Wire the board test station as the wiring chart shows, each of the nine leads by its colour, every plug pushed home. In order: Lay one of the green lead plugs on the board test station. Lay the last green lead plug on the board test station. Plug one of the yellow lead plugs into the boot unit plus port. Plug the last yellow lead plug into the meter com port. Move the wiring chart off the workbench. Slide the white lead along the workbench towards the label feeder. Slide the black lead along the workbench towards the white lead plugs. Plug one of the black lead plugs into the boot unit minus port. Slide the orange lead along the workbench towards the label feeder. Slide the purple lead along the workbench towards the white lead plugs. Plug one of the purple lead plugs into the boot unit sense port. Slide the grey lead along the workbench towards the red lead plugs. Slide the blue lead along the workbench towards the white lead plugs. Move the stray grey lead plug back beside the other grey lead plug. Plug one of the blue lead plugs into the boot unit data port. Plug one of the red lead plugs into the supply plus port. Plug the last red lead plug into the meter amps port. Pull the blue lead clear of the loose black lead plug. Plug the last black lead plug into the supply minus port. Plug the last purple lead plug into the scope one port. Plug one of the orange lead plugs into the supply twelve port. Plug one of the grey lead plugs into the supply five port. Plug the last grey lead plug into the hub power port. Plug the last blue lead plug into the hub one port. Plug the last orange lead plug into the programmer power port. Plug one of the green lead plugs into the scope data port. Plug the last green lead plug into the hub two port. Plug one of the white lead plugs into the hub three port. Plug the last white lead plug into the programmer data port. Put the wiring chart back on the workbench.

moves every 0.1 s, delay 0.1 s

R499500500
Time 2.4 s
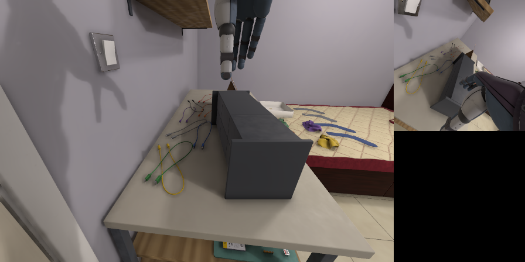C527 R511504313500600500518500598081t513490603i518589604m503590605r489590602l476588586e550483242 E511527

E491501
E470504
E438508
E405512
E377515
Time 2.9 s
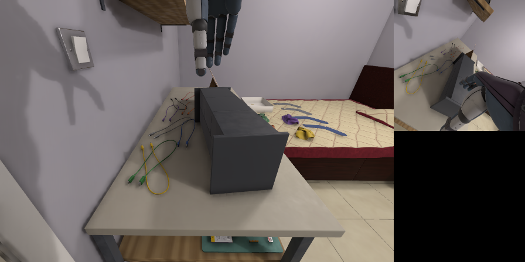C529 R494504314500600500497500600081t513490603i518589604m503590605r489590602l476588586e546483252 E499529

E359518
E352519
E360518
E379515
E409511
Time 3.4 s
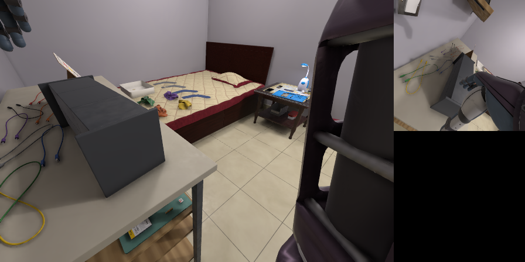C534 R438502288500600500431500572081t513490603i518589604m503590605r489590602l476588586e518481277 E457534

E445507
hold
hold
hold
hold
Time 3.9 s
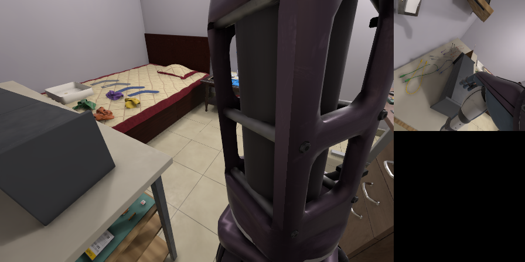C535 R428501275500600500419500558081t513490603i518589604m503590605r489590602l476588586e509480280 E446536

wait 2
E502500
E516499
E544498
E579496
E611495
E634494
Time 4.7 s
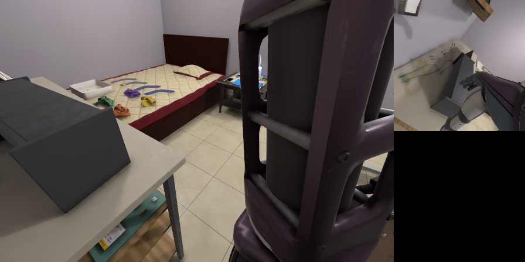C535 R435501285500600500428500569081t513490603i518589604m503590605r489590602l476588586e516480278 E454535

E642494
E637494
E617495
E587496
hold
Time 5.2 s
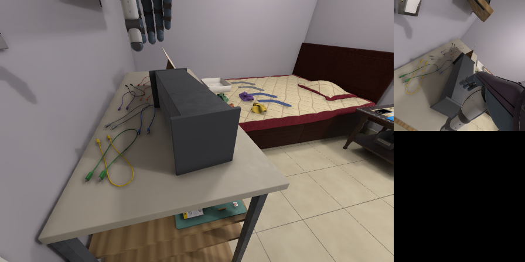C533 R491502314500600500495500600081t513490603i518589604m503590605r489590602l476588586e545481254 E497533

hold
hold
hold
hold
hold
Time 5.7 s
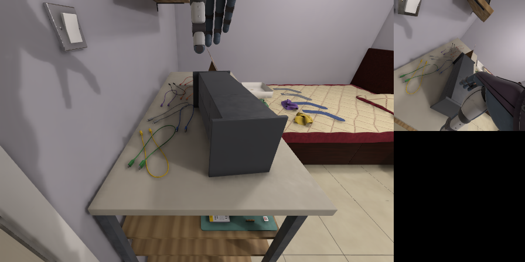C533 R502502315500600500507500600081t513490603i518589604m503590605r489590602l476588586e548481248 E504533

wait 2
Ri499500500m500492500r500497501
Ri497500500m500471494r500480499l501490505
Ri496500500m501453476r501451484l504464503
Ri496500500m502458464r502449462l506447484
Rm502476467r502467457l505457462
Rr501490471l502481463
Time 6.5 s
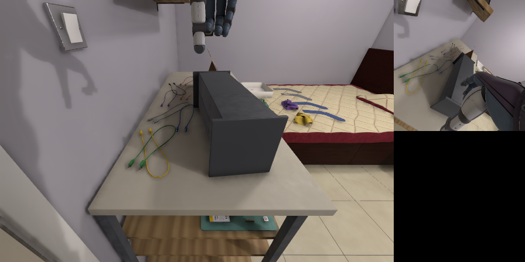C533 R502502315500600500507500600062t513490603i513588604m505540577r491537577l481541582e548481248 E504533

Rm500498493l500498478
Rm500500495l500500495
Rr500500498l501500498
hold
R499501500e502496500
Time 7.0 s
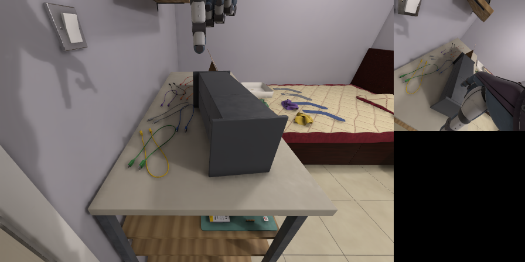C533 R502502315500600500507500600060t513489603i513588604m505537563r491533558l482532552e548481248 E504533

Rr500500499l500500499e504492500
Rr500500499e506488500
Re506486500
Re506484499
Rr500501499e506482499
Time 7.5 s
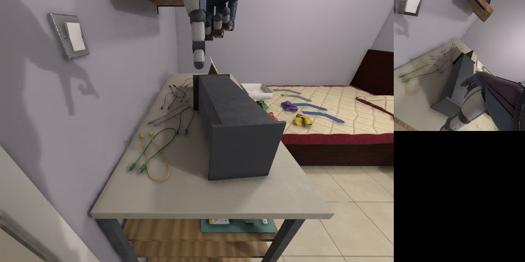C533 R502507315500600500507500600060t513489603i513588604m505537562r491533556l482532550e550482248 E504533

Re506480499
Re506478500
Re505478500
Re504478500
Re503478500
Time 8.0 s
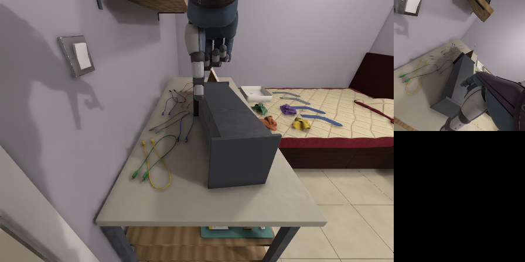C533 R502519315500600500507500600060t513489603i513588604m505537562r491534555l482532550e553482248 E504533

Re502478500
Re501478501
Re501478501
Re500478501
Re499479501
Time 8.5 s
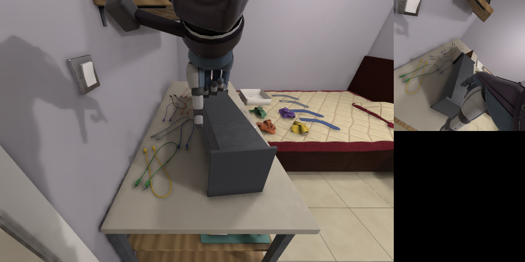C533 R502530315500600500507500600060t513489603i513588604m505537562r491534555l482532550e553482248 E504533

Re499482501
Re499486501
R499499500e499489501
Re499492501
hold
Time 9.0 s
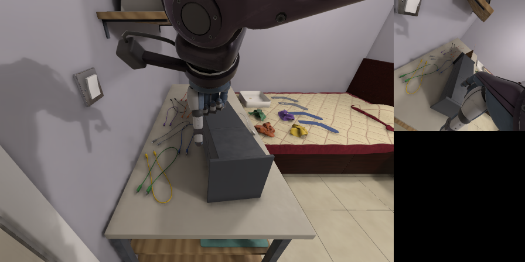C533 R502537315500600500507500600060t513489603i513588604m505537562r491534555l482532550e553482249 E504533

hold
hold
hold
Re503500503
Re510504511
Re517508520
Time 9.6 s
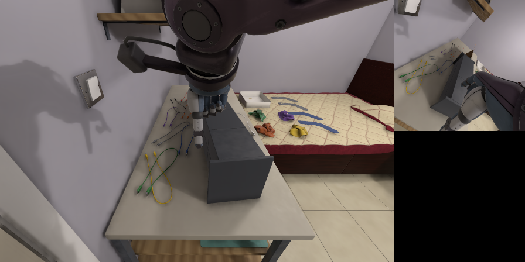C533 R502537315500600500507500600060t513489603i513588604m505537562r491534555l482532550e553482249 E504533

R499500500e519512525
Re518513526
hold
hold
hold
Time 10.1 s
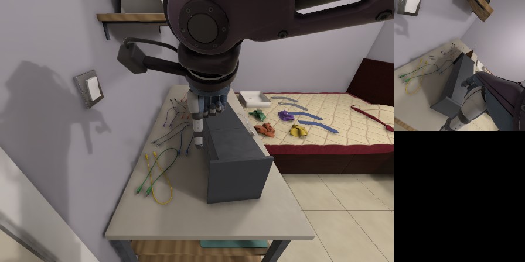C533 R502537315500600500507500600060t513489603i513588604m505537562r491534555l482532550e560487259 E504533

hold
R499502500e501504502
R499507500e501509502
R499514500e501515502
R499520500e500519501
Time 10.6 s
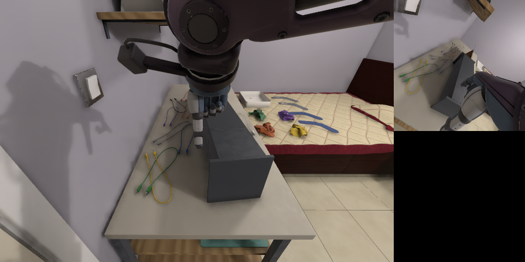C533 R502537315500600500507500600060t513489603i513588604m505537562r491534555l482532550e561487260 E504533

R499526500e500522501
R499527500e500523501
R499525499e500523501
R499522499e500522500
R499522499e500522500
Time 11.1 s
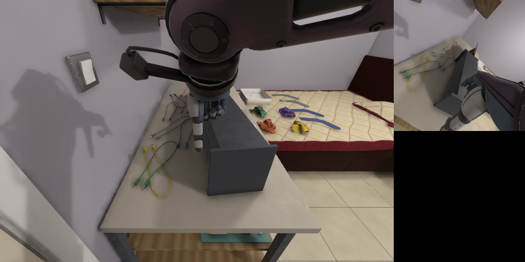C533 R502539315500600500507500600060t513489603i513588604m505537562r491534555l482532550e561488260 E504533

R499522500e499522500
R499522500e499523500
R499523500e499523500
R499521500e500523500
R499522500e500523500
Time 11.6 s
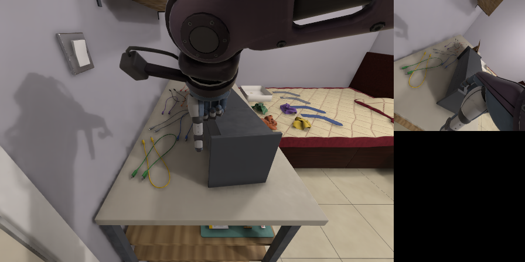C533 R502539315500600500507500600060t513489603i513588604m505537562r491534555l482532550e561486260 E504533

R499522500e500523500
R499521500e500523500
R499516499e499522499
R498509499e499514499
hold
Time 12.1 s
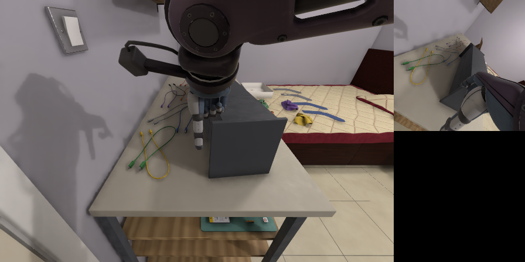C533 R502537315500600500507500600060t513489603i513588604m505537562r491534555l482532550e561487260 E504533

hold
hold
hold
hold
R499501501500499499500
R495502504500496498500
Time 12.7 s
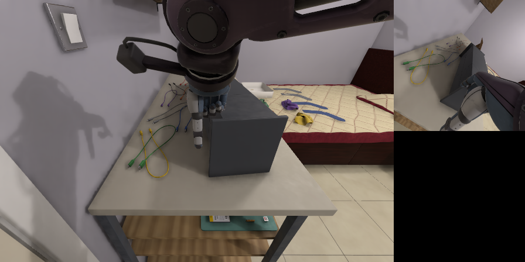C533 R502537315500600500507500600060t513489603i513588604m505537562r491534555l482532550e561487260 E504533

R489504511501490496500
R481508518501483493500e492510525
R474512525502476491500e489516536
R467517530503471489500e486523543
R462521534505466489500e483529547
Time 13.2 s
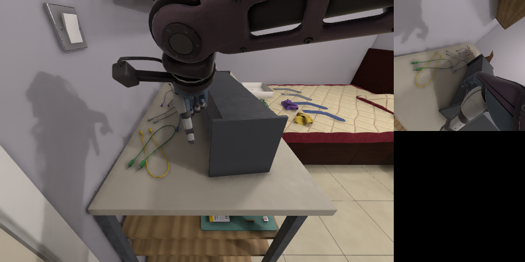C533 R494541323510599503481499598060t513489603i513588604m505537562r491534555l482532550e557491269 E504533

R457525537506462488500e481537550
R454529538508461489500e479545550
R453533537510462490500e477552548
R454536536511463491500e477558544
R458537533512466493500e479559537
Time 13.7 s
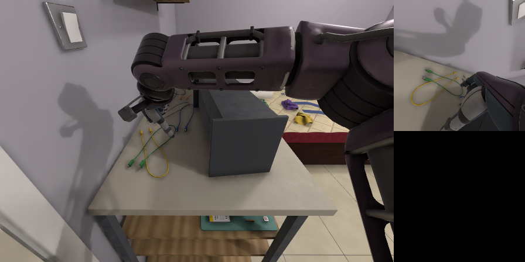C533 R472555343521594528423498563060t513489603i513588604m505537562r491534555l482532550e545515296 E504533

R462538530512470494500e479560530
R467537526511475495500e480557522
R474534522510480495500e481553516
R480530517509484496500e486544510
R485525512508489497500e489534506
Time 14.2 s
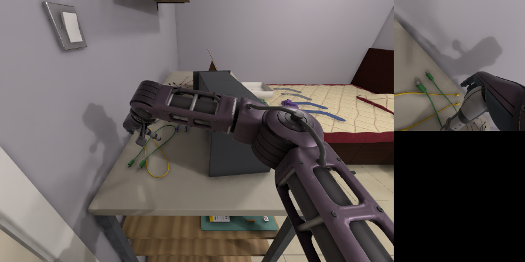C533 R457573356514586550404500527060t513489603i513588604m505537562r491534555l482532550e535542306 E504533

R491517508506493498500e493523503
R495509503503496499500
hold
hold
hold
hold
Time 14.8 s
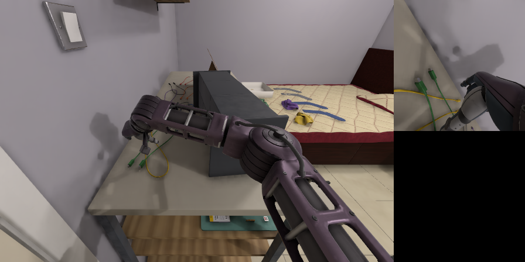C533 R454577359511583555402500520060t513489603i513588604m505537562r491534555l482532550e533547307 E504533

hold
hold
R499499498
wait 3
R502510496t500508501i500493500
R503520493t500511497i500488494
R504525491500501500500t500512494i500488492
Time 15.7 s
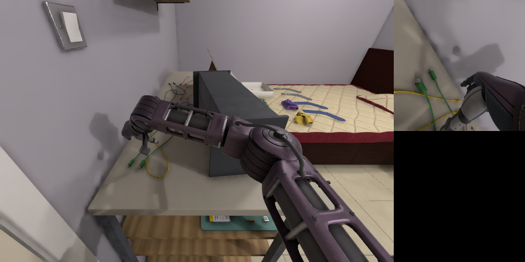C533 R454578358511583555402500520058t513491604i513586605m505537562r491534555l482532550e534548307 E504533

R503521492t500512488i500489487
R502513495t500512489i500490491
Rt501512492i501490495
Rt501511497i501490499
Rt501507499
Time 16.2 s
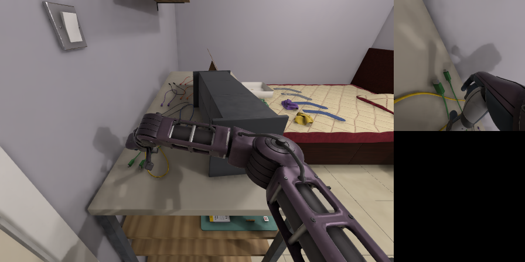C533 R456586356512583555402500521025t513513591i513564592m505537562r491534555l482532550e537553308 E504533

Rt501508500i501495500
Rt500502500i500499500
Rt500501499i501495498m500500499r500500499l500501499
Rt500499500i500497500m500500501r501500500l500501500
Rt500502500i500498500m500500501r500500501
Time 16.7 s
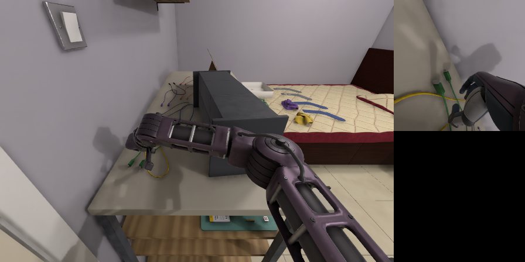C533 R456586356512583555402500521014t514520590i514556591m505537562r492534555l482533550e537553308 E504533

R499500498t500505499i500496499m500500499r500500499l501500500
R498505490t500503500i500500501m500500499r499500500
R496510482t501504499i501496499r500500499l500500499
R497515482500499500500t500499501i500502501m500500501r500500501l500500501
R497516488t500499500
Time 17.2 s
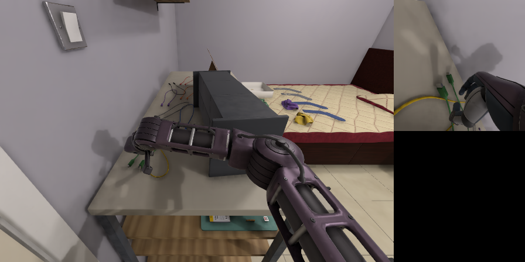C533 R455589351512583555402500521008t515524590i515553591m505536561r492534555l482533549e537555308 E504533

R499515494l500500501
R499513497
R500508499
hold
hold
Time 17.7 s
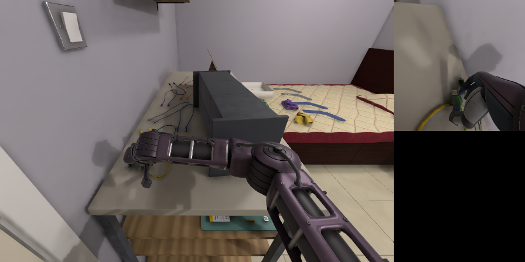C533 R454595349511583555402500520011t514523590i515556592m505536562r492534556l482533551e537558308 E504533

Rt500505500i500495500
hold
Ri500495500
Ri501495500
Rt500501500i501495500
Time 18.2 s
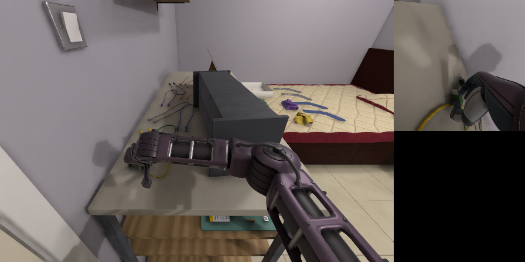C533 R454595349511583555402500520003t514528590i515550592m505536562r492534556l482533551e537558308 E504533

Rt500501500i501495500
Rt500497500
Rt501505497i501494496m500500499r500500499l500500499
Rt502513493i502489492m500500497r500500497l500500498
Rt502519489i503485488l501500498
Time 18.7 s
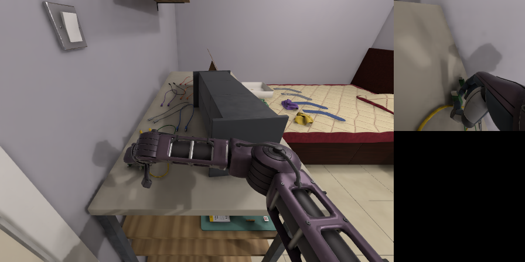C533 R454595349511583555402500520001t515528590i516546591m505537561r492534555l482533550e537558308 E504533

Rm500500497l501500498
Rt503519489i504483488m500500497r500500498l501500498
Rr500500498
Rm500500497r500500498l500500498
Ri504483487r500500498l500500498
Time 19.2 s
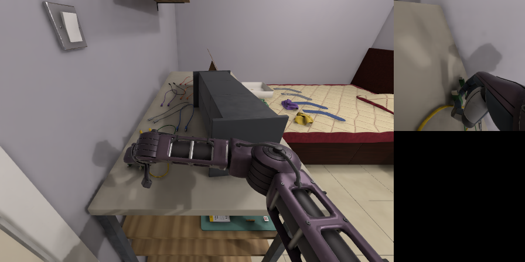C533 R454595349511583555402500520000t514529590i516546592m505537557r492534552l483533547e537558308 E504533

hold
Rm500500498r500500498l500500498
R500496499e500493501
R500492499e499488501
R499486499m500501498r500501498l500501499e500484500
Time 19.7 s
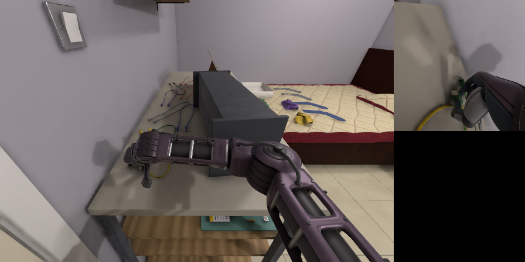C533 R454595349511583555402500520000t514529590i516546592m505537554r492534549l482533544e538558308 E504533

R499482499e500484500
R499477499e500481500
R500476499e500479500
R500477499e500478500
R500481499r500501499l500501499e500481500
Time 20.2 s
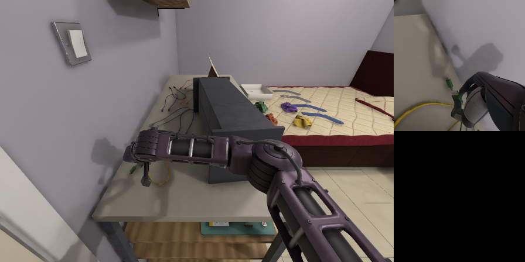C533 R454593349511583555402500520000t514529590i516546592m505538552r492534548l482534544e537557308 E504533

R499485499e500486500
R499484499e500485500
R499480499e500481500
R500477499e500478500
R500478499e500479500
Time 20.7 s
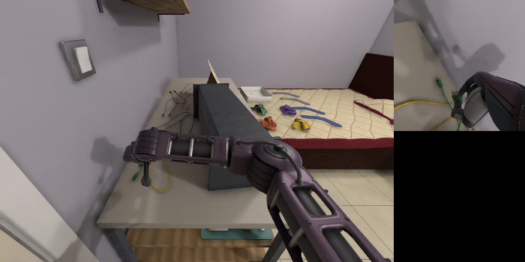C533 R454593349511583555402500520000t514529590i516546592m505538552r492535547l482535543e537557308 E504533

R500482499e501482501
R500481499e500481500
R500480499e500479500
R499479499e500480500
R499480499e500481500
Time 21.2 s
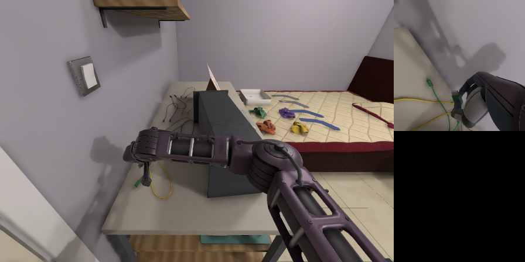C533 R454593349511583555402500520000t514529590i516546592m505538552r492535547l482535543e538557308 E504533

R499479499e500480500
R500477499e500477500
R500478499e500477500
R500480499e500479500
R500484499e500484500
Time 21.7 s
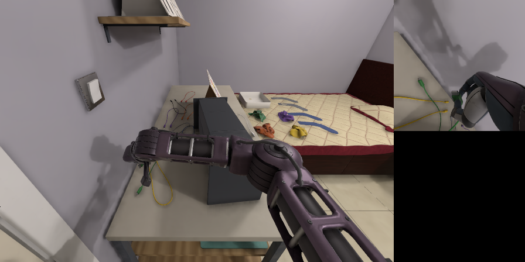C533 R454593349511583555402500520000t514529590i516546592m505538552r492535547l482535543e537557308 E504533

R499489499e500491500
R499488500e500490500
R499483500e500484500
R500479499e500479500
R500480498e501480501
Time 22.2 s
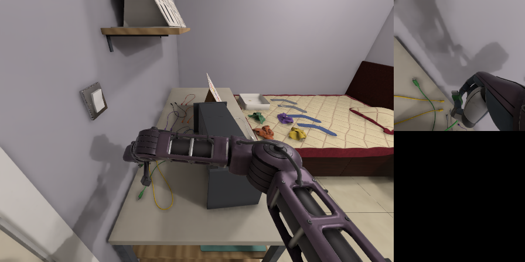C533 R454593350511583555402500520000t514529590i516546592m505538552r492535547l482535543e537557308 E504533

R500479498e500479500
R499479499e500479500
R499478499e499478500
R499479499e500479500
R500478499e500478500
